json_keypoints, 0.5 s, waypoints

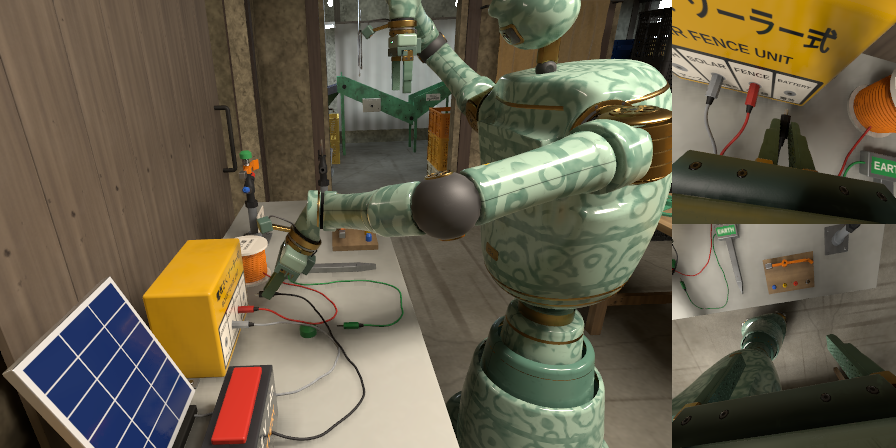R 309 -273 433, 0 0 -100, 0 -100 0, 110. L 661 62 62, 57 -5 -82, -8 -100 1, 13. Base. Camera 571 813 499, -7 -93 -37, -100 9 -4
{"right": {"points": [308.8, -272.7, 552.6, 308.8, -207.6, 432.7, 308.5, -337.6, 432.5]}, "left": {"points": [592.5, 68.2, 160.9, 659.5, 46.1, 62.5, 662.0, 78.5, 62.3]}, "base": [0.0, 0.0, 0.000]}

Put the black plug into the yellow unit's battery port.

{"right": {"points": [308.4, -272.8, 552.7, 308.5, -207.5, 432.8, 308.2, -337.5, 432.6]}, "left": {"points": [602.3, 68.2, 157.5, 670.4, 52.2, 59.4, 671.9, 72.1, 59.3]}, "base": [0.1, 0.0, 0.000]}
